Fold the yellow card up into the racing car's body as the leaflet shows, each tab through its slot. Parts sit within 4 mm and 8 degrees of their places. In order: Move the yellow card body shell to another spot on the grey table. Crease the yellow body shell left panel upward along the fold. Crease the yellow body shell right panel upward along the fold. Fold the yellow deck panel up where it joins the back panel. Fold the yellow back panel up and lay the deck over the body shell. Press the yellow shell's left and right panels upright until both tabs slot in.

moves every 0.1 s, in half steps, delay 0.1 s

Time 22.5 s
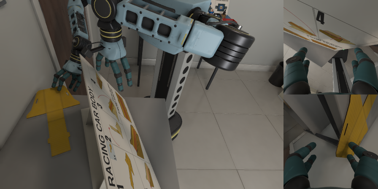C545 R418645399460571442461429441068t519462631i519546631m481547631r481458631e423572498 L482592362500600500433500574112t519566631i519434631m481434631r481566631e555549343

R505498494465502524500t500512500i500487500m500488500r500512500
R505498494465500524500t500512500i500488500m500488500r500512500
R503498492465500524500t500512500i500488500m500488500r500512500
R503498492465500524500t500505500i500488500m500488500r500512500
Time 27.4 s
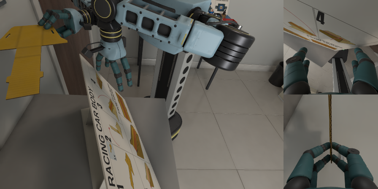C545 R423566391434497425502400503000t519495630i519506630m481506630r481494630e422567499 L482592361500600500433500574112t519566631i519434631m481434631r481566631e555549343

hold
hold
B499502499
B498507497
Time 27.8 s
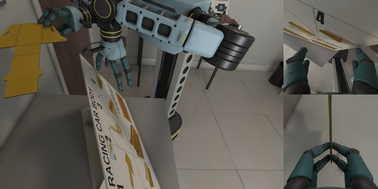C545 R423566391434497425502400503000t519495630i519506630m481506630r481494630e423567499 L482592362500600500433500575112t519566631i519434631m481434631r481566631e556549343

Rt500522487m500465473 B495514494
B492522490
B489530486
B486538483
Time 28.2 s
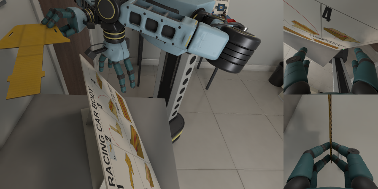C545 R429566390432497426502400503000t519495630i519506630m481506630r481494630e431567498 L487592359500600500435500576112t519566631i519434631m481434631r481566631e560549338

B484545480
B482551477
B481556475
B479560473
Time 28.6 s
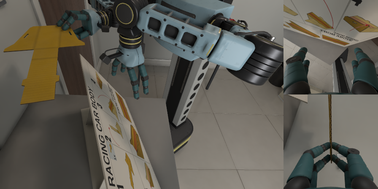C545 R443566387428497431502400503000t519495630i519506630m481506630r481494630e452567494 L500592352500600500440500580112t519566631i519434631m481434631r481566631e571549327

B477564471
B476568469
B476570469
B476571468
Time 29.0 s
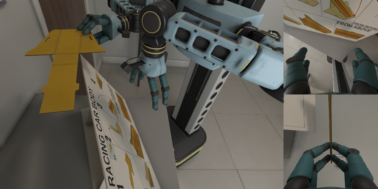C545 R462566381422496437503400502000t519495630i519506630m481506630r481494630e480567488 L515592342500600500447500585112t519566631i519434631m481434631r481566631e584549310

B476572468
B476571468
B476569469
B476567470
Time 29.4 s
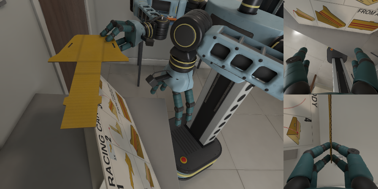C545 R482566373417497445503400502000t519495630i519506630m481506630r481494630e509567478 L531592329500600500455500589112t519566631i519434631m481434631r481566631e596549292

B478564472
B479559474
B481554476
B483548478
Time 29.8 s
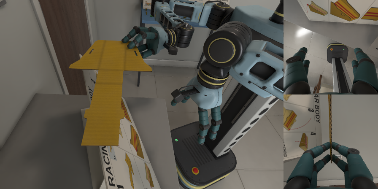C545 R498566364413497451503400502000t519495630i519506630m481506630r481494630e533567467 L544592317500600500462500593112t519566631i519434631m481434631r481566631e606549275

B486542481
B488535484
B490528487
B492520491
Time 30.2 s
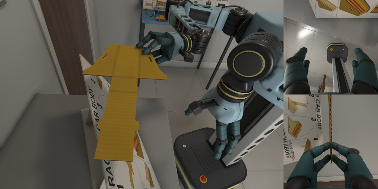C545 R508566358410497456503400501000t519495630i519506630m481506630r481494630e547567460 L551592309500600500467500594112t519566631i519434631m481434631r481566631e610549265

B495512495
hold
hold
hold
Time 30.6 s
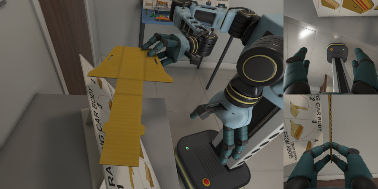C545 R509566358410497456503400502000t519495630i519506630m481506630r481494630e550567458 L552592308500600500468500595112t519566631i519434631m481434631r481566631e612549262

hold
hold
hold
hold
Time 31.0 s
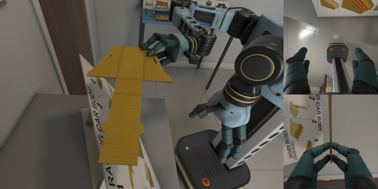C545 R509566358410497456503400502000t519495630i519506630m481506630r481494630e550567458 L552592308500600500468500595112t519566631i519434631m481434631r481566631e612549262

hold
R513544525500494500500
R523590551500490500500
R533626571500486500500e558548587
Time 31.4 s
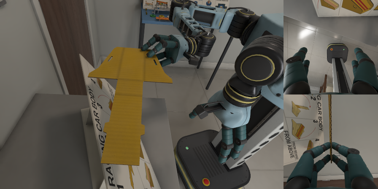C545 R510572361411497454503400502000t519495630i519506630m481506630r481494630e553570463 L552592308500600500468500595112t519566631i519434631m481434631r481566631e612549262

R537632578500486500500e567542585
R540630577500484500500e572532580
R542630575500484500500e575526577
R548626577500484500500e575518567
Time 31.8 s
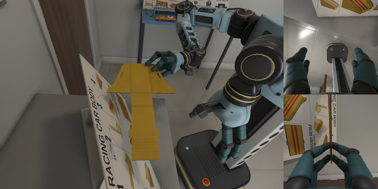C545 R516594374416496446503400502000t519495630i519506630m481506630r481494630e564576477 L552592308500600500468500595112t519566631i519434631m481434631r481566631e612550262

R555624581500484500500
R563620584500484500500
R565618583500484500500t500521488i500465473m500465472
R559616573500484500500
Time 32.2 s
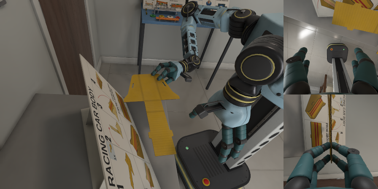C545 R527617389421496438503400503000t519494630i519506630m481506630r481494630e577577486 L552592308500600500468500595112t519566631i519434631m481434631r481566631e612549262

R548612558500484500500
R532608538
R518600521
R508582508502498499500e470538470
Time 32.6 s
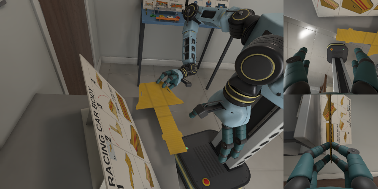C545 R532635395425496434503400503000t519494630i519506630m481506630r481494630e577581486 L552592308500600500468500595112t519566631i519434631m481434631r481566631e612549262

R505560503
R502538500
R502524500503500497500
hold
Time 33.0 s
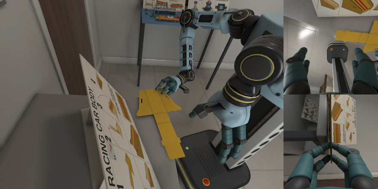C545 R533642396426497433502400502000t519494630i519506630m481506630r481494630e574586482 L552592308500600500468500595112t519566631i519434631m481434631r481566631e612549262

hold
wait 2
L502500500
L500508508506492501500
L497524520514482503500e499524494
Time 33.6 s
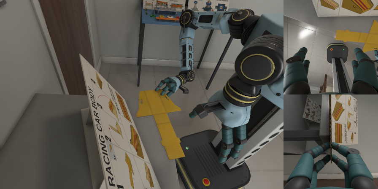C545 R533642396425498433501400502000t519494630i519506630m481506630r481494630e574586482 L552592308500600500468500595112t519566631i519434631m481434631r481566631e612550262

L495542538525466506500e501548488
L492556554538448505500e504572482
L493564566551430502500e513588478
Re500500500 L493566574561414496500e521602480
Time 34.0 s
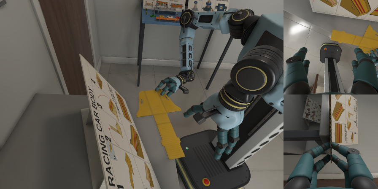C545 R533642396425498433501400502000t519494630i519506630m481506630r481494630e574585482 L550600317495598519444482581112t519566631i519434631m481434631r481566631e612560260

L495564577570402490500e533614481
L497554575578392481500e547616482
L497544565585386470500e563614484
L500532551587386463500e573604488
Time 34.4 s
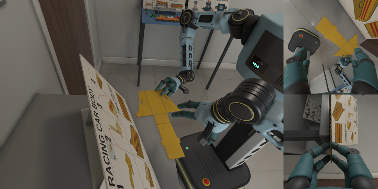C545 R533642396425498433501400502000t519494630i519506630m481506630r481494630e574586482 L549609329484587547411466532112t519566631i519434631m481434631r481566631e618578257

L500522535586390456500e580594492
L501514521585400454500e583578495
L503508507578410454500e581564498
L504502499571424459500e574548501
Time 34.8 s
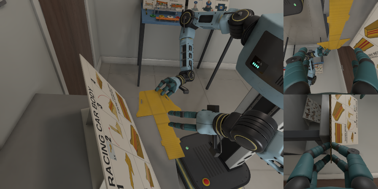C545 R533642396425498433501400502000t519494630i519506630m481506630r481494630e574586483 L548613336465563569408492461112t519566631i519434631m481434631r481566631e632592256

L506500493560440465500
L506500493545456473500e549524503
L505500495528472484500e530516503
L504500499514486493500
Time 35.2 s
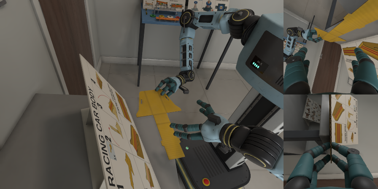C545 R533642396425498433501400502000t519494630i519506630m481506630r481494630e574586482 L548612335451548573429527435112t519566631i519434631m481434631r481566631e641597256

hold
L502498500
hold
hold
hold
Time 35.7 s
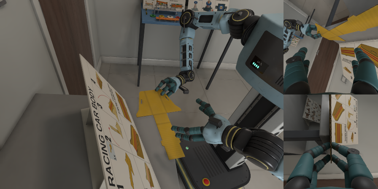C545 R533642396425498433501400502000t519494630i519506630m481506630r481494630e574586483 L548612335449546573432531433112t519566631i519434631m481434631r481566631e642597256

hold
hold
L504498501
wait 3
Rt500520489r500534474
Rt500512494i500474483m500473481r500524485
Rt500489504i500500501m500499500r500499501
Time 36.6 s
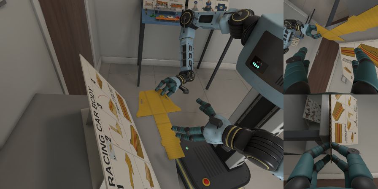C545 R533642396425498433501400502000t519494630i519506630m481506630r481494630e574586483 L549612335449546573432531433112t519566631i519434631m481434631r481566631e642597256

Rt500459506i500527506m500530507r500468506
Rt500447503i500557502m500549504r500451504
Rt500460499m500555499r500454501
Rt500475494i500537495r500465495
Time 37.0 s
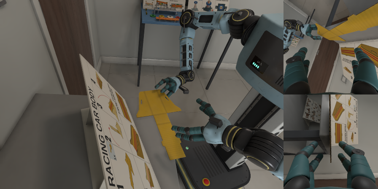C545 R533642396425498433501400501095t519443634i519555635m481553635r481450636e574586483 L549612335449546573432531433112t519566631i519434631m481434631r481566631e642597256

Rt500488496i500517495r500479495
Rm500508497
R502500500502500499500
R496500507511500488500r500498499
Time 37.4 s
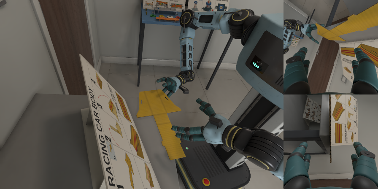C545 R533643396425499433500400501112t519434631i519565631m481565631r481434632e574586483 L549612335449546573432531433112t519566631i519434631m481434631r481566631e642597256

R488500516524500475500
R482498523533500464500
R482496523538500460500
R485494519539500458500
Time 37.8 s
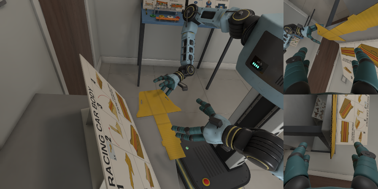C545 R529643399428527436480404482112t519434631i519566631m481566631r481434631e580578488 L549612335449546573432531433112t519566631i519434631m481434631r481566631e642597256

R487492513539500458500
R488486507536496459500
R489478502533492463500
R490468500532488466500
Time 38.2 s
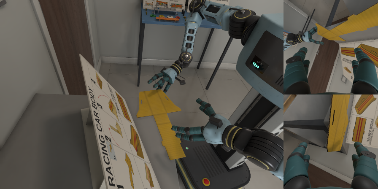C545 R527642401438555444460417462112t519434631i519566631m481566631r481434631e586571492 L549612335449546573432531433112t519566631i519434631m481434631r481566631e642597256

R492460498532488468500
R492454498532488468500
R495450497533486464500
R495454495535486463500
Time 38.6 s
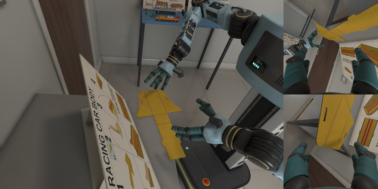C545 R525635401451572451451431447112t519434631i519566631m481566631r481434631e585569492 L549612335449546573432531433112t519566631i519434631m481434631r481566631e642597256

R495462495537484463500
R498474491538476470500
R499486485538462478500
R502494474536450486500e425498450
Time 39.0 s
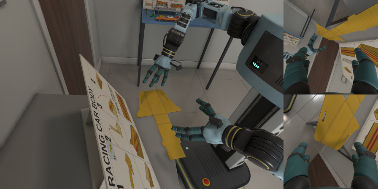C545 R525630400474590465451456425112t519434631i519566631m481566631r481434631e576569487 L549612335449546573432531433112t519566631i519434631m481434631r481566631e642597256

R505500462535444490500e421494441
R508500448535442492500
R510500441535440492500
R511500437534440494500
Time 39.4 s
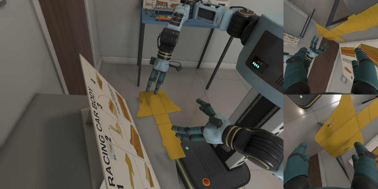C545 R526631391490597477479476405112t519434631i519566631m481566631r481434631e563569476 L549612335449546573432531433112t519566631i519434631m481434631r481566631e642597256

R510502439532440493500
R508502446532440493500
R506502456532440493500
R500516471528452494500e462494425
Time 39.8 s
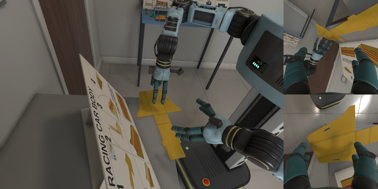C545 R527631383498600492509493401112t519434631i519566631m481566631r481434631e551568460 L549612335449546573432531433112t519566631i519434631m481434631r481566631e642597256

R498538483517470498500
R495550495
R496544499
R500530502
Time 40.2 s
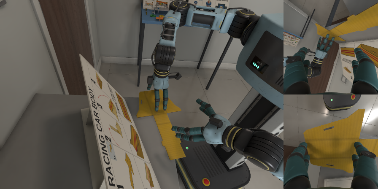C545 R527638381500600500523500403112t519434631i519566631m481566631r481434631e548570454 L549612335449546573432531433112t519566631i519434631m481434631r481566631e642597256

R500516502
R501510502
L500500500
hold
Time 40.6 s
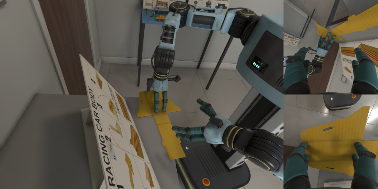C545 R527639381500600500523500403112t519433631i519566631m481566631r481433631e548570454 L549612335449546573432531433112t519566631i519434631m481434631r481566631e642597256

Rt500501500
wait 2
R503506495500486498500r500501500 L509506506
R503504488500470498500 L516512512
R504502482500456500500 L523520518500500498500
R505502481500452500500t500502501i500500501 L523520518
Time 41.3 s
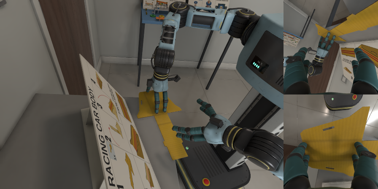C545 R527639380500600500535500406112t519433631i519566631m481566631r481433631e548570452 L551614336449546573432531433112t519566631i519434631m481434631r481566631e643597256

R506504481500450500500 L523520518
R506504481500450500500r500501501 L523520518
R506504481500450500500 L523518518
R505504479500450500500e493494478 L521518515
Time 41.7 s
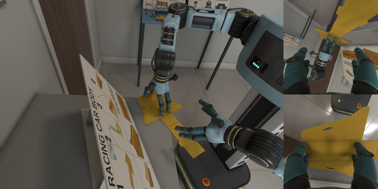C545 R527639376500600500561500420112t519434631i519566632m481566631r481434631e547571449 L554618339450546573432531433112t519566631i519434631m481434631r481566631e645598256

R505504479500450500500r500502501 L521518515
R505504479500450500500 L521518515
R505504481500450500500 L519518515
R505504479500450500500i500499499 L519516515
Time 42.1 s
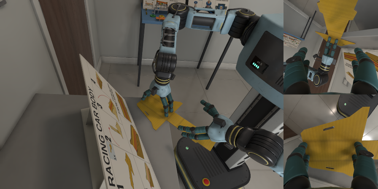C545 R528639373500600500581500441112t519434631i519566632m481566631r481434631e546570446 L558621341450546573432531433112t519566631i519434631m481434631r481566631e647599256

R505504479498450501500t499501500 L519516515
R505504479498450501500 L519516515
R505504479498452500500m500499501 L517516514
R505504479500452500500 L517514514
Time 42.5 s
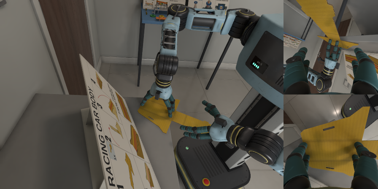C545 R528639369500600500594500466112t518434631i519566630m481566631r481434631e545570443 L561624344450546573432531433112t519566631i519434631m481434631r481566631e648599257

R507504479500450500500t500501501 L518514512
R506504481500452500500 L516514512
R505504487500466500500 L511510507
Ri500499501
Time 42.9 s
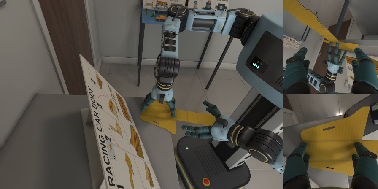C545 R529639366500600500600500490112t518434631i519566630m481566631r481434631e544571439 L563626345450546573432531433112t519566631i519434631m481434631r481566631e650600257

Rm500499500r500502500
R502504500
hold
Ri500499501 L501502502
R502506500 L501524504
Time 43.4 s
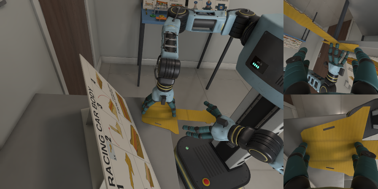C545 R529639365500600500600500495112t518434631i519566631m481566631r481434631e544571439 L563626346450546573432531433112t519566631i519434631m481434631r481566631e650600257

R502510500 L498546508
Rr500501501 L494554509502498500500
L489546512
L480532516
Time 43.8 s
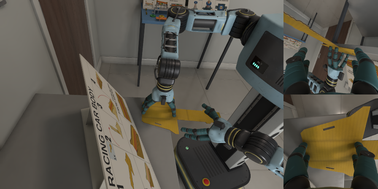C545 R529639365500600500600500495112t518434631i519567631m481566631r481434631e544571439 L563633347449546573432532433112t519566631i519434631m481434631r481566631e650604259

Rm500498501 L469520519
Rt500500499 L462508524
L462498524
L474482516
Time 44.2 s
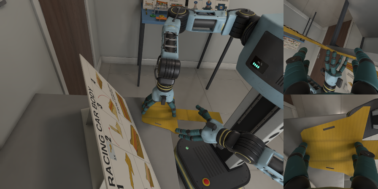C545 R529639365500600500600500495112t519434631i519567631m481566631r481434631e544571439 L557636350449545573433532433112t519566631i519434631m481434631r481566631e645609263

L486464507
Rt500500501i500498501 L497448505
Ri500498500 L497440512
Rt500501501i500498500 L498436524e475494502
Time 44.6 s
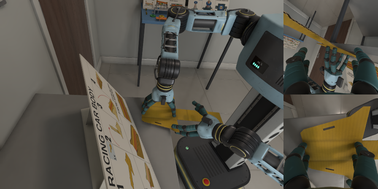C545 R529639365500600500600500494112t519433631i519566631m481566631r481434631e544571439 L555630352449546573433532433112t519566631i519434631m481434631r481566631e642609264

L501440533
Rm500498500 L502448544
L503460548t499500500
Ri500498501r500502501 L503470548
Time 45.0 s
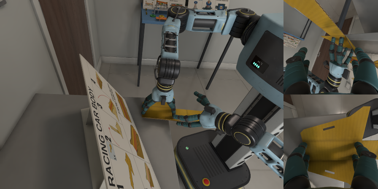C545 R529639365500600500600500495112t519434631i519566631m481566631r481434631e544570439 L555621357449546573433532433112t519567630i519434631m481434631r481566631e637610266

L503480542t498498501
Rm500498501 L503488531
L501494521t499496501
L502498509
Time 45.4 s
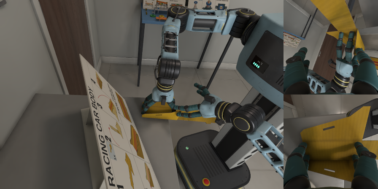C545 R529639365500600500600500495112t519434631i519566631m481566631r481434631e544570439 L555618364449546573433532433112t518568630i519434631m481434631r481566631e633613270

L500502498t500496502
L500506482
L499512467t500496502
L498522454
